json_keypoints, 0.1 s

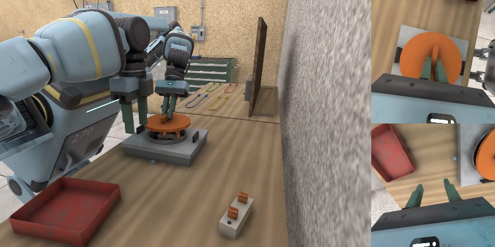R 406 -152 172, 0 0 -100, 0 100 0, 52. L 388 67 124, 1 -50 -87, -100 0 -1, 11. Base. Camera 702 -595 371, -33 88 -36, 94 35 0
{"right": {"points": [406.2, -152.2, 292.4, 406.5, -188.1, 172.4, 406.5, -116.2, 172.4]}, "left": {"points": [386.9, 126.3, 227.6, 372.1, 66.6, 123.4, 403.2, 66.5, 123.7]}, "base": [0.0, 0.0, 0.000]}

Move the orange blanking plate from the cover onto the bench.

{"right": {"points": [406.7, -152.5, 292.0, 406.8, -188.5, 172.0, 406.7, -116.6, 172.0]}, "left": {"points": [414.5, 137.6, 253.2, 405.0, 77.8, 149.1, 425.4, 77.7, 149.3]}, "base": [-0.1, 0.0, 0.000]}
